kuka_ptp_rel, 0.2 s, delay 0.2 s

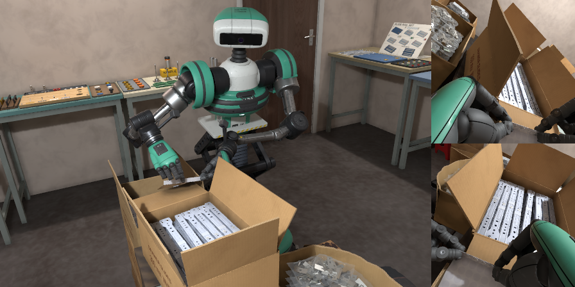R joints -4 53 38 112 76 -80 8, 445 -435 939, 4 31 -95, 100 -3 3, 0, tips 15 40 124, 17 51 125, 6 44 65, -10 41 58, -22 41 52. L joints 57 -11 -82 81 -18 -47 154, 446 -361 923, 15 -97 -21, -98 -18 11, 0, tips 15 -43 124, 17 -52 126, 7 -45 63, -10 -43 56, -22 -42 51. Torso joints 211. Base. Camera 1391 -742 1483, -83 38 -40, 44 90 -5

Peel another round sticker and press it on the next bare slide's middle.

R: PTP_REL {A1 0.30, A2 0.41, A3 0.36, A4 -0.60, A5 0.46, A6 -0.43, A7 -0.32}
R: GRIP(0.3)
